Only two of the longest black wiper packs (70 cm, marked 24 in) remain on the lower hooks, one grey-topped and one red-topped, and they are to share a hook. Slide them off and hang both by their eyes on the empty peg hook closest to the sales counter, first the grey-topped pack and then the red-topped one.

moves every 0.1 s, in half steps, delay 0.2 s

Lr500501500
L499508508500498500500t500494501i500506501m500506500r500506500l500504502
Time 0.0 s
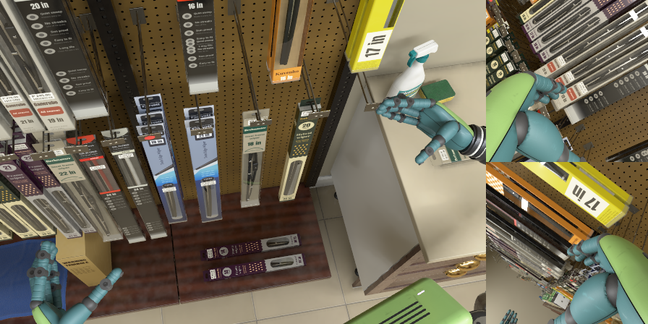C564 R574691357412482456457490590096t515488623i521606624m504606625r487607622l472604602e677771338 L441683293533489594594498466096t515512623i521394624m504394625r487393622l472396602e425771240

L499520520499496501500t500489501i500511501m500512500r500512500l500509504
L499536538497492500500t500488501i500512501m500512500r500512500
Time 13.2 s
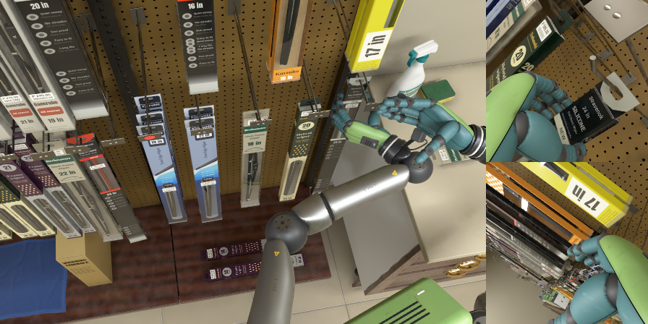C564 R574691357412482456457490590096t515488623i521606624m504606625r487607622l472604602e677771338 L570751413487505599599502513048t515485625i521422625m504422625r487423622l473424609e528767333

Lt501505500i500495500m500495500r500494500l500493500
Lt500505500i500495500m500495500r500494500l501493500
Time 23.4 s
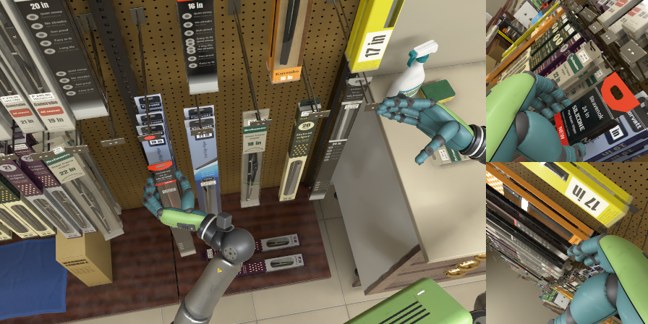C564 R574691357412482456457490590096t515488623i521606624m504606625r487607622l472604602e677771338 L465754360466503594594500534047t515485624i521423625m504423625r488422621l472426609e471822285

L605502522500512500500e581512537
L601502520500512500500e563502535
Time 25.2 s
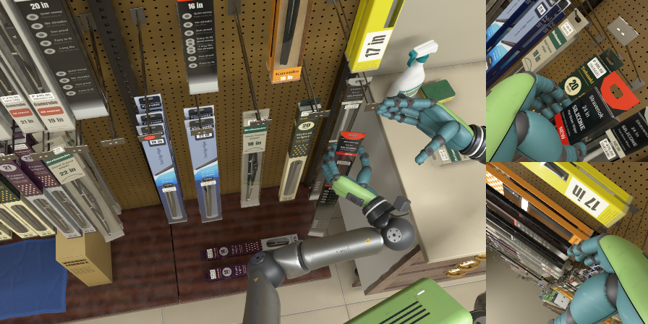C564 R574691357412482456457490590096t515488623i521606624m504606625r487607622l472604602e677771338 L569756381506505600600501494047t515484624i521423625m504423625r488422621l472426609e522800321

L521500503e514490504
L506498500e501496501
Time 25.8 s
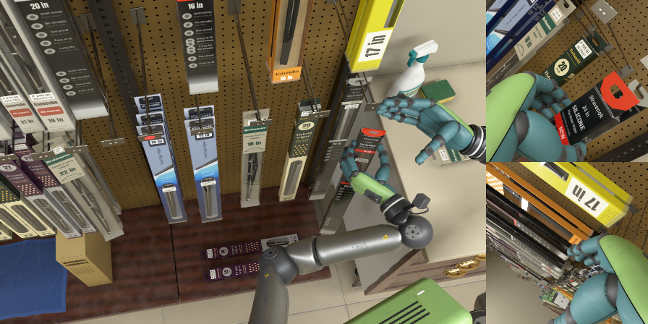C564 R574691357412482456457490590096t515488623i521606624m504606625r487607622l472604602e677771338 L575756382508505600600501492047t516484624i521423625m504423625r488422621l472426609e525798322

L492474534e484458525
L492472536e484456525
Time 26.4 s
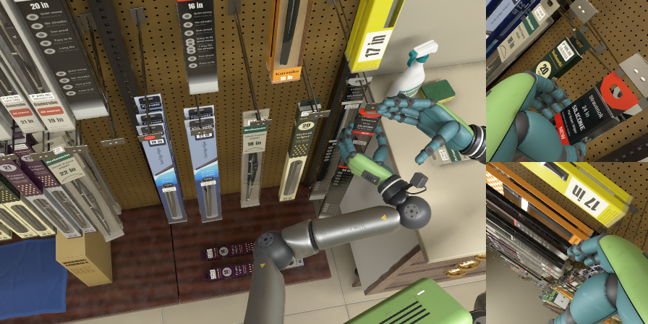C564 R574691357412482456457490590096t515488623i521606624m504606625r487607622l472604602e677771338 L573749392508505600600501492047t515484624i521423625m504423625r488422621l472426609e521785329

L496504520e490486506
L496508520500498500500e493486507
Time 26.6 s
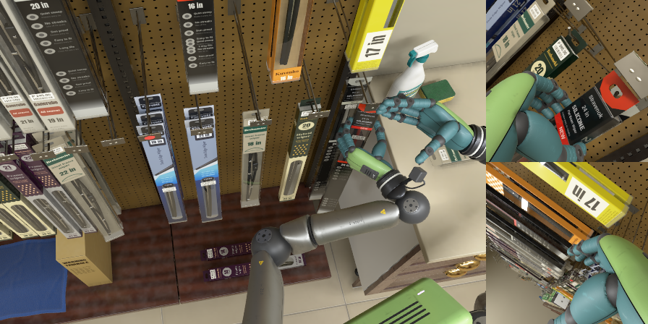C564 R574691357412482456457490590096t515488623i521606624m504606625r487607622l472604602e677771338 L573749395508505600600501492047t515485624i521423625m504423625r488422621l472426609e520783330

L497506521500488500500e514478506
L500502524500476500500e541484501
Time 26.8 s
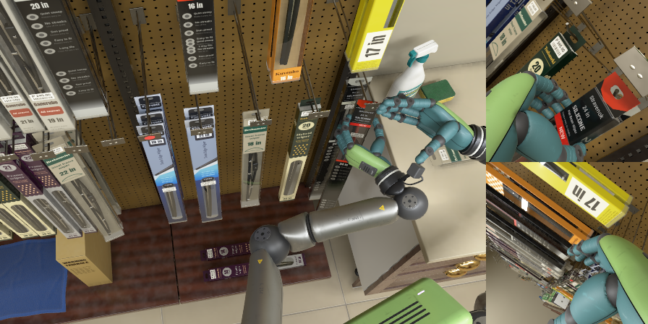C564 R574691357412482456457490590096t515488623i521606624m504606625r487607622l472604602e677771338 L572750397507505600600501493047t515485624i521423625m504423625r488422622l472426609e519781330

L501500523500478500500e547492496
L499504520500484500500
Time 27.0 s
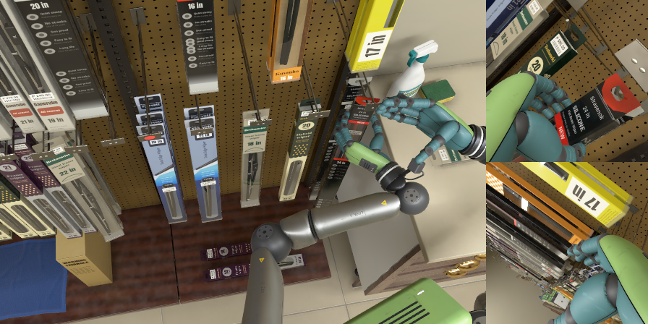C564 R574691357412482456457490590096t515488623i521606624m504606625r487607622l472604602e677771338 L572750400498505600600501502047t514485624i521423625m504423625r488422622l472426609e523779331

hold
L500500503500498500500t502489499r500502499
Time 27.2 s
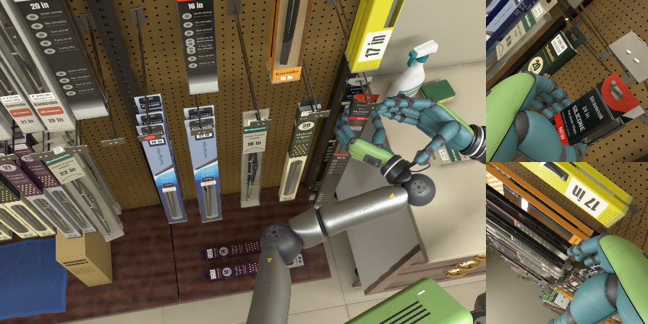C564 R574691357412482456457490590096t515488623i521606624m504606625r487607622l472604602e677771338 L571750402492505600600501508047t515485624i521423625m504423625r488422622l472426609e527779330

hold
hold
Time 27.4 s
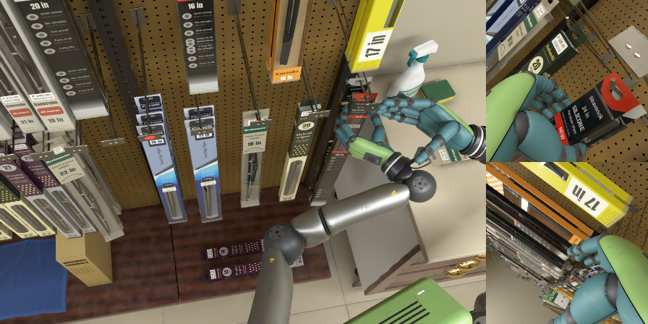C564 R574691357412482456457490590096t515488623i521606624m504606625r487607622l472604602e677771338 L571751403491505599600501509047t515485624i521423625m504423625r488422622l472426609e527779330

hold
hold
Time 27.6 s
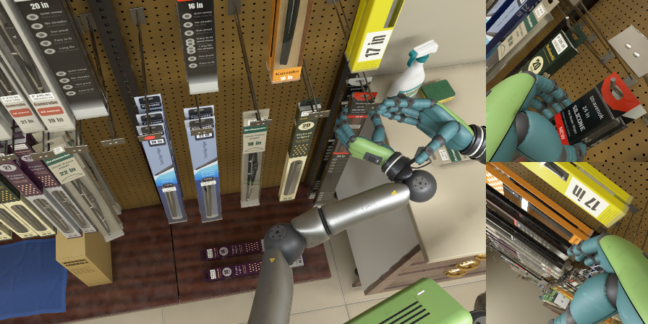C564 R574691357412482456457490590096t515488623i521606624m504606625r487607622l472604602e677771338 L571751403491505599600501509047t516485624i521423625m504423625r488423621l472426609e527778330

hold
Lt500494500i500503500m500502500r500501500
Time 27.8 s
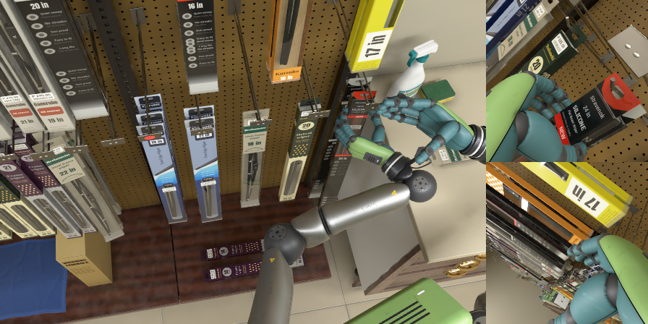C564 R574691357412482456457490590096t515488623i521606624m504606625r487607622l472604602e677771338 L571751403491505599600501509047t516485624i521423625m504423625r488423621l472426609e527779330

Lt500499500i500501500m500501500r500501500
Lt500501500i500499500m500499500r500499500l500499500
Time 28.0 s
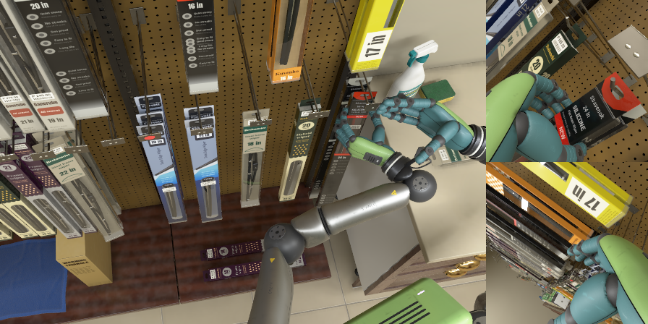C564 R574691357412482456457490590096t515488623i521606624m504606625r487607622l472604602e677771338 L571751403491505599600501509047t516485624i521423625m504423625r488423621l472426609e527779330

Lt500501500i500498500m500498500r500498500l500498500
Lt501501500i500497500m500497500r500497500l500497500
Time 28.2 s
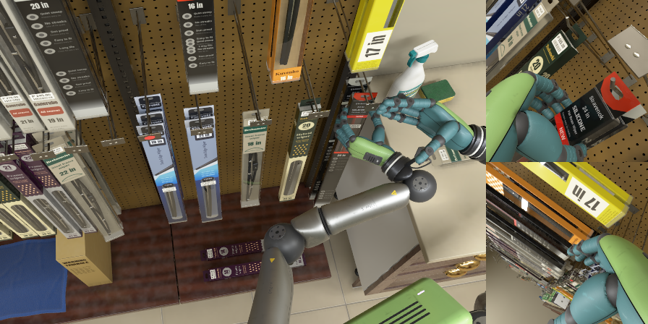C564 R574691357412482456457490590096t515488623i521606624m504606625r487607622l472604602e677771338 L571751403491505599600501509049t515487625i521423625m504423625r488423621l472426609e527779330

Lt501502500i500497500m500497500r500497500l500496500
Lt501504500i500495500m500495500r500494500l501494500
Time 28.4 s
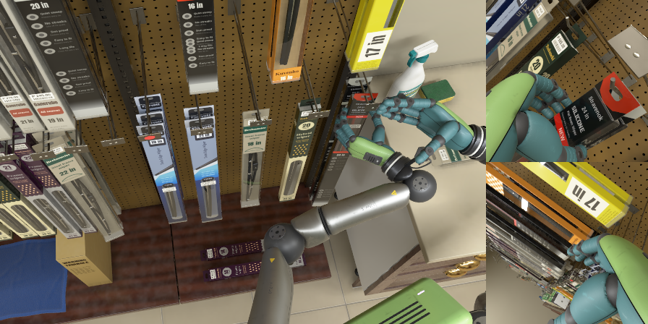C564 R574691357412482456457490590096t515488623i521606624m504606625r487607622l472604602e677771338 L571750403491505599600501509052t515488625i521421625m504421625r488421621l472424609e527778330

Lt500503500l501493500
Lr500497500
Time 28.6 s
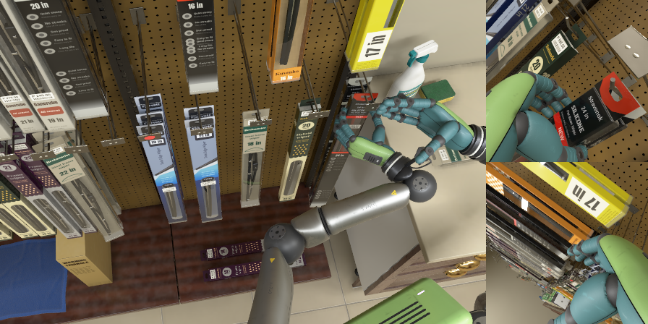C564 R574691357412482456457490590096t515488623i521606624m504606625r487607622l472604602e677771338 L571750403491505599600501509056t516489625i521418625m504418625r488418621l472421609e527778330

Ll500496500
L502500493l499497500
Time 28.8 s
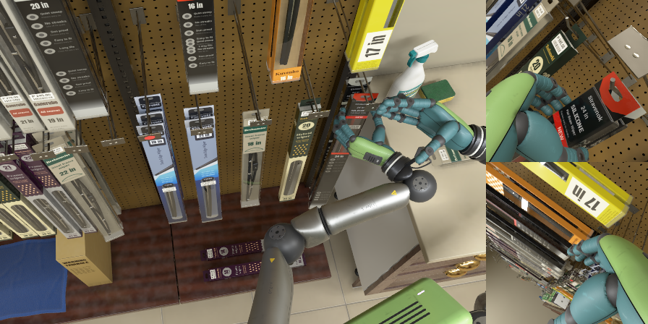C564 R574691357412482456457490590096t515488623i521606624m504606625r487607622l472604602e677771338 L571750403491505599600501509060t516491625i521416625m504416625r487415621l473416609e527778330

L503500479500504500500e499524493
L502502463500510500500t500504500i500495500m500495500r500495500l500496500e494542487
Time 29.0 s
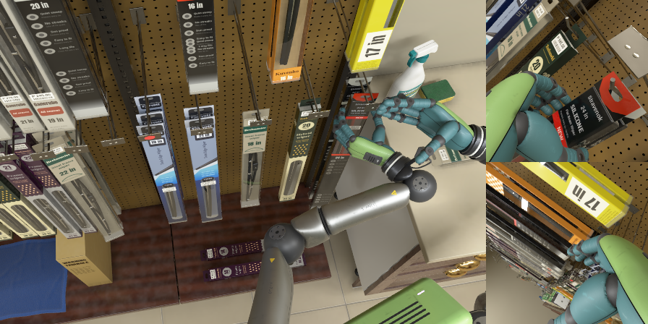C564 R574691357412482456457490590096t515488623i521606624m504606625r487607622l472604602e677771338 L572750402491505599600501509060t516491625i521416625m504416625r487415621l473414609e527779330

L502500451500514500500t500507500i500492500m500492500r500492500l500494499e484548485
L499500442500520500500t500504500i500496500m500496500r500496500l500496499e474544486
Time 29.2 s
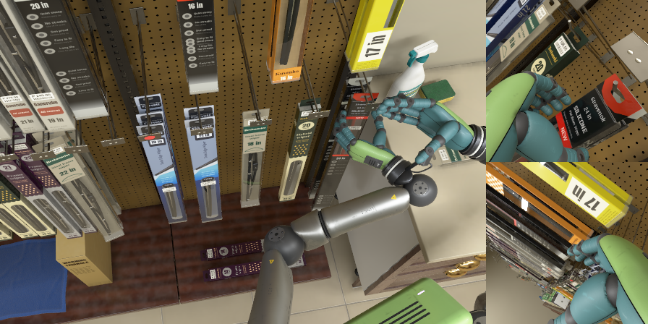C564 R574691357412482456457490590096t515488623i521606624m504606625r487607622l472604602e677771338 L572751398495505600600501505062t515492625i521415625m504415625r487414622l472412609e526783329

L492500437501526499500t500507500i500494500m500493500r500493500l500494498e455538489
L480500435501524499500t500511500i500490500m500490500r500490500l500492497e451540487
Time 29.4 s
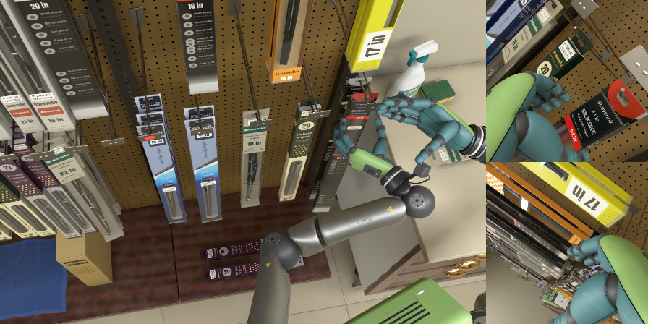C564 R574691357412482456457490590096t515488623i521606624m504606625r487607622l472604602e677771338 L572750392502505600600501498072t515496625i521410625m504410625r487409622l472408608e524788327

L463500437500512500500t500515498i500486499m500485500r500485500l500490496e467552475
L447500440i500490499m500489500l500492496e478562466
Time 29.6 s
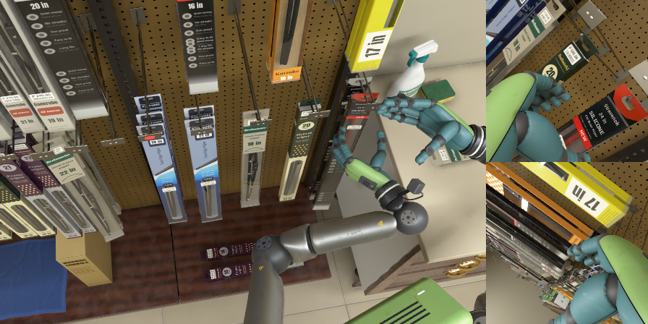C564 R574691357412482456457490590096t515488623i521606624m504606625r487607622l472604602e677771338 L571750384512505599599501488082t515502625i521405625m504405625r487404622l472405607e518793326

L432500445500500500500i500495499l500494497e472560466
L425500449e465550467
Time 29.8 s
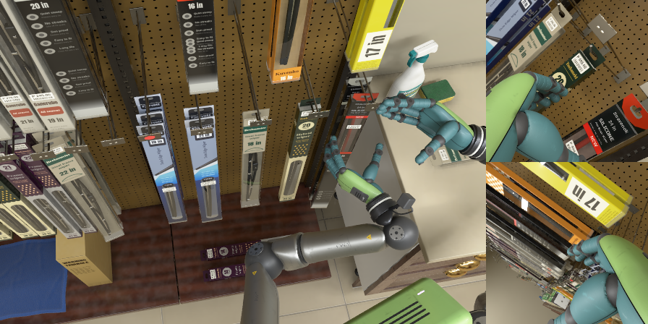C564 R574691357412482456457490590096t515488623i521606624m504606625r487607622l472604602e677771338 L565750378514505599599501486096t515510623i521396625m504396625r487395622l472399604e516799322

L432500453e466540471
L443500460e472532474
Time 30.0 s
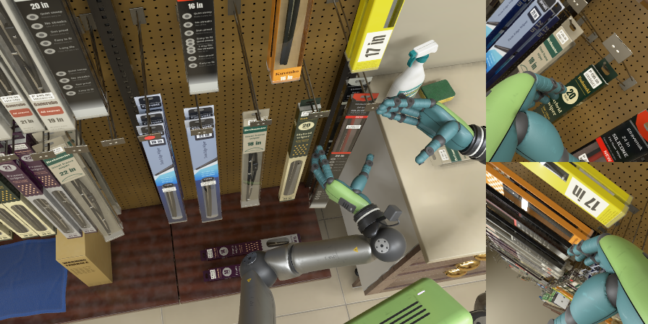C564 R574691357412482456457490590096t515488623i521606624m504606625r487607622l472604602e677771338 L557750372514505599599501486096t515512623i521395625m504394625r487394622l472397603e512805318

L459500472e480520483
L475500484e488512489
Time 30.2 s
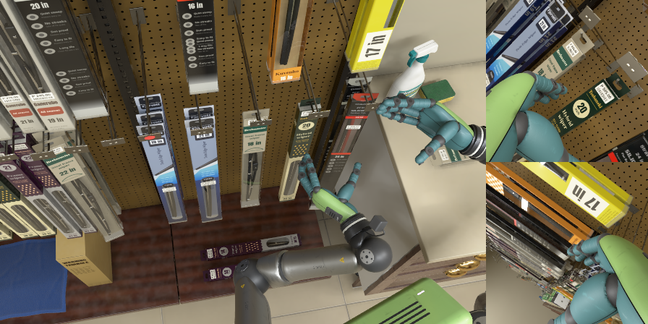C564 R574691357412482456457490590096t515488623i521606624m504606625r487607622l472604602e677771338 L550750367514505599599501486096t515512623i521396625m504394625r487394622l472396603e508809315

L490500495
hold
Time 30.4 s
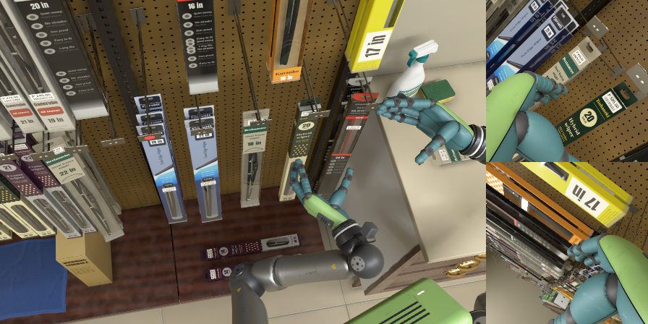C564 R574691357412482456457490590096t515488623i521606624m504606625r487607622l472604602e677771338 L547750365514505599599501486096t515512623i521396625m504394625r487394622l472396603e507810314

hold
L500500500
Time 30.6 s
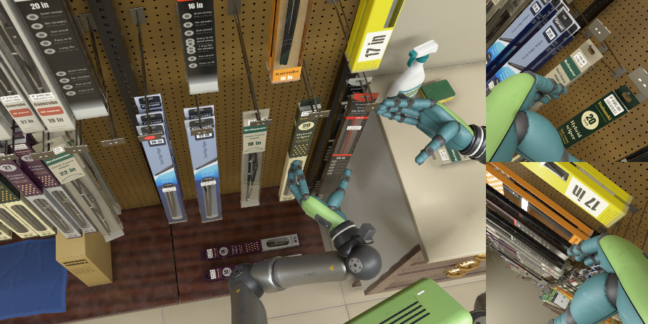C564 R574691357412482456457490590096t515488623i521606624m504606625r487607622l472604602e677771338 L547750365513505599599501487096t515512623i521396625m504394625r487394622l472396603e507810314

hold
hold
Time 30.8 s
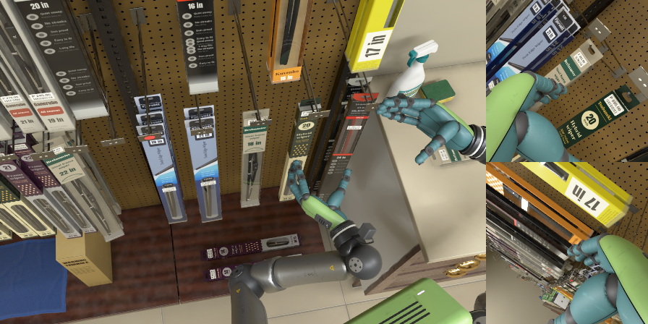C564 R574691357412482456457490590096t515488623i521606624m504606625r487607622l472604602e677771338 L547750365513505599599501487096t515512623i521396625m504394625r487394622l472396603e507810314

hold
hold
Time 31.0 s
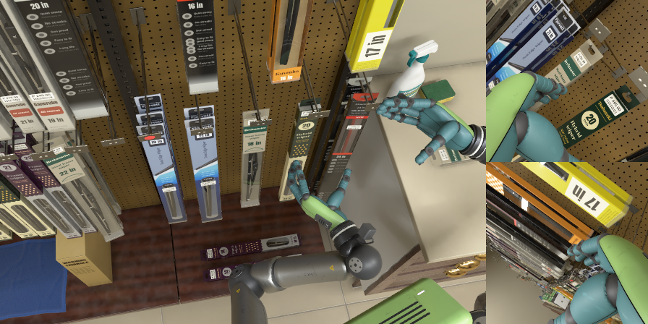C564 R574691357412482456457490590096t515488623i521606624m504606625r487607622l472604602e677771338 L547750365513505599599501487096t515512623i521396625m504394625r487394622l472396603e507810314

hold
hold
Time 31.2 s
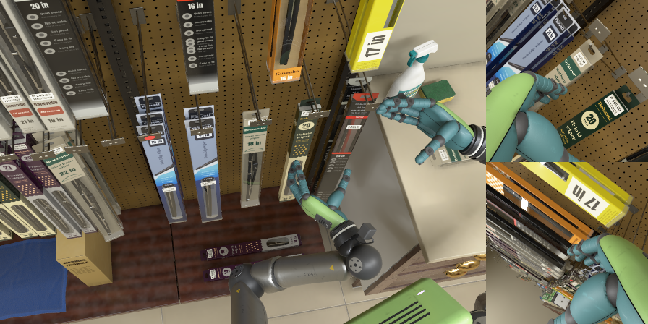C564 R574691357412482456457490590096t515488623i521606624m504606625r487607622l472604602e677771338 L547750365513505599599501487096t515512623i521396625m504394625r487394622l472396603e507810314

hold
hold
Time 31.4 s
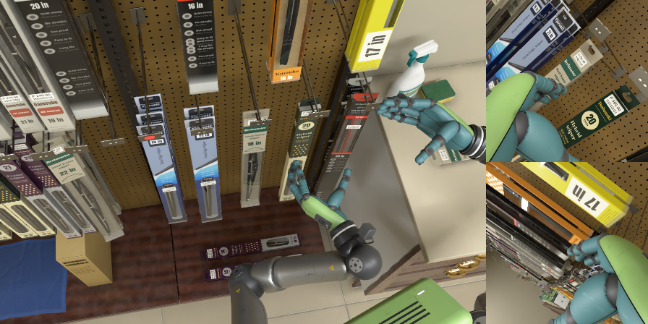C564 R574691357412482456457490590096t515488623i521606624m504606625r487607622l472604602e677771338 L547750365513505599599501487096t515512623i521396625m504394625r487394622l472396603e507810314

hold
hold
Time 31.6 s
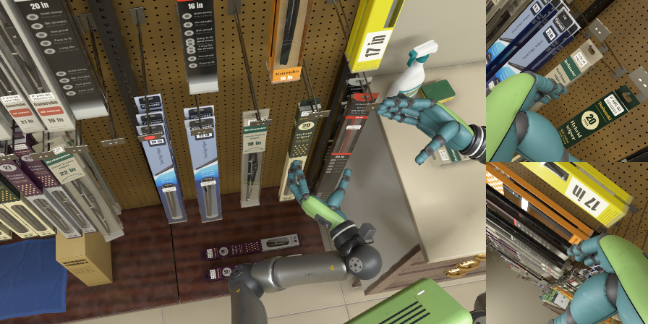C564 R574691357412482456457490590096t515488623i521606624m504606625r487607622l472604602e677771338 L547750365513505599599501487096t515512623i521396625m504394625r487394622l472396603e507810314

hold
hold
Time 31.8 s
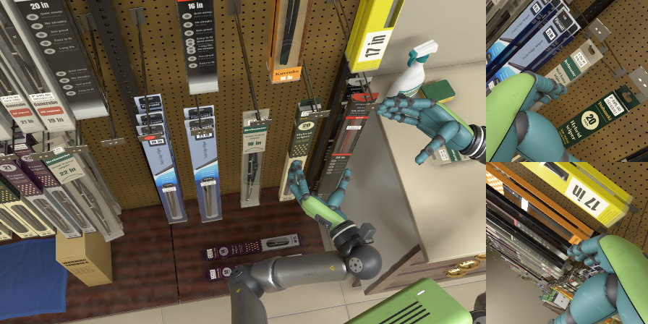C564 R574691357412482456457490590096t515488623i521606624m504606625r487607622l472604602e677771338 L547750365513505599599501487096t515512623i521396625m504394625r487394622l472396603e507810314

hold
hold
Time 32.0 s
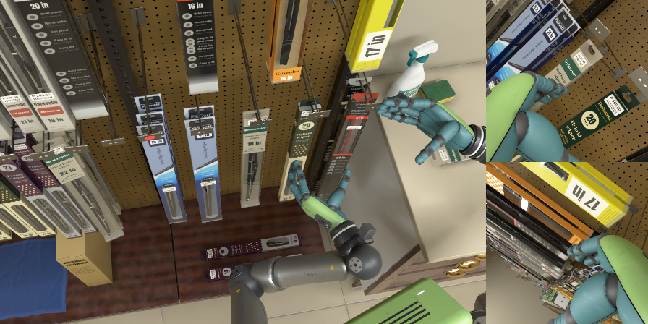C564 R574691357412482456457490590096t515488623i521606624m504606625r487607622l472604602e677771338 L547750365513505599599501487096t515512623i521396625m504394625r487394622l472396603e507810314

hold
hold
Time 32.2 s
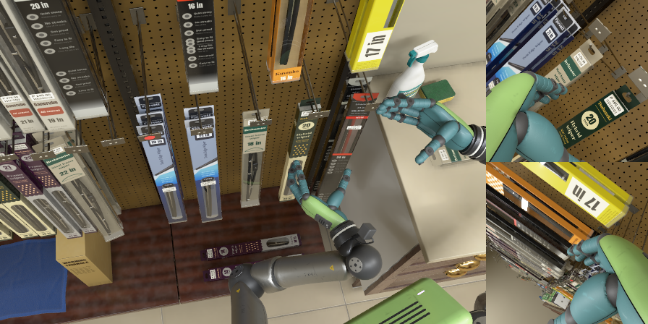C564 R574691357412482456457490590096t515488623i521606624m504606625r487607622l472604602e677771338 L547750365513505599599501487096t515512623i521396625m504394625r487394622l472396603e507810314

hold
hold
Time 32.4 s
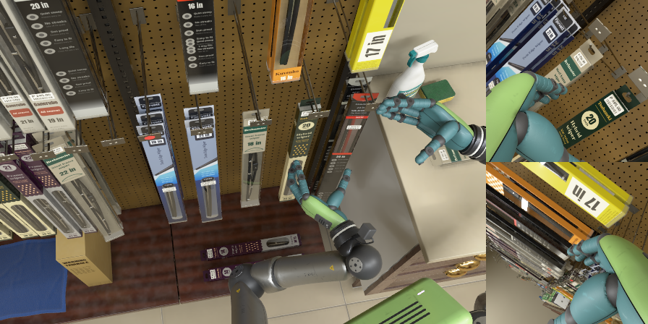C564 R574691357412482456457490590096t515488623i521606624m504606625r487607622l472604602e677771338 L547750365513505599599501487096t515512623i521396625m504394625r487394622l472396603e507810314

hold
hold
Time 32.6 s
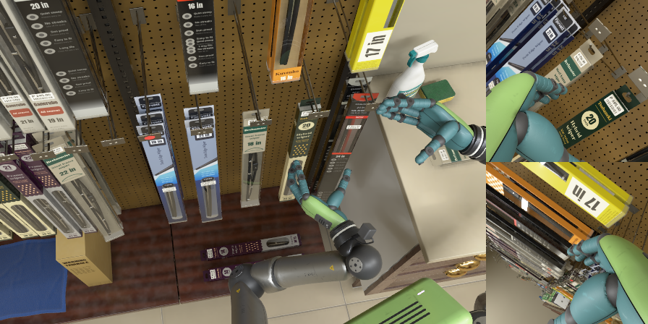C564 R574691357412482456457490590096t515488623i521606624m504606625r487607622l472604602e677771338 L547750365513505599599501487096t515512623i521396625m504394625r487394622l472396603e507810314

hold
hold
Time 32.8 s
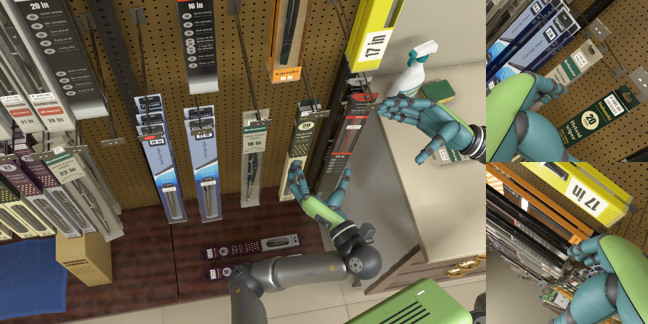C564 R574691357412482456457490590096t515488623i521606624m504606625r487607622l472604602e677771338 L547750365513505599599501487096t515512623i521396625m504394625r487394622l472396603e507810314

hold
hold
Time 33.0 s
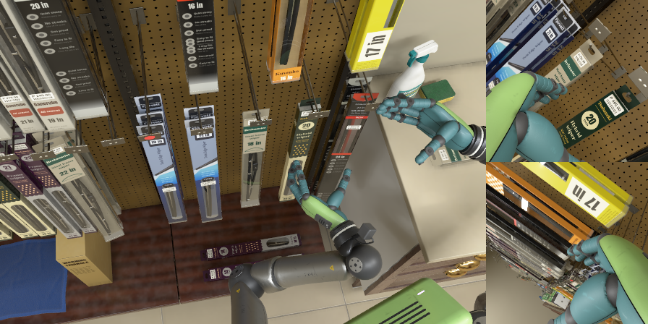C564 R574691357412482456457490590096t515488623i521606624m504606625r487607622l472604602e677771338 L547750365513505599599501487096t515512623i521396625m504394625r487394622l472396603e507810314

hold
hold
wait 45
done
